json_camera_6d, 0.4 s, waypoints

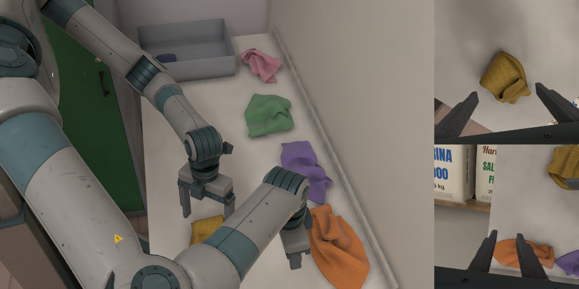R 169 248 937, 18 65 74, -17 -72 67, 38. L -26 202 1095, 2 79 61, 86 30 -42, 117. Base. Camera 1029, -1 -68 -73
{"right": {"position": [0.169, 0.248, 0.937], "rotation": [-0.969, 0.248, 0.021, -0.170, -0.721, 0.672], "gripper": 0.038}, "left": {"position": [-0.026, 0.202, 1.095], "rotation": [0.516, -0.534, 0.670, 0.857, 0.304, -0.417], "gripper": 0.117}, "base": [0.000, 0.000, 0.000]}

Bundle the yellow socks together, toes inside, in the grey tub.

{"right": {"position": [0.169, 0.248, 0.938], "rotation": [-0.969, 0.248, 0.021, -0.170, -0.722, 0.671], "gripper": 0.038}, "left": {"position": [-0.025, 0.210, 1.104], "rotation": [0.165, -0.575, 0.801, 0.986, 0.089, -0.139], "gripper": 0.126}, "base": [0.000, 0.000, 0.000]}
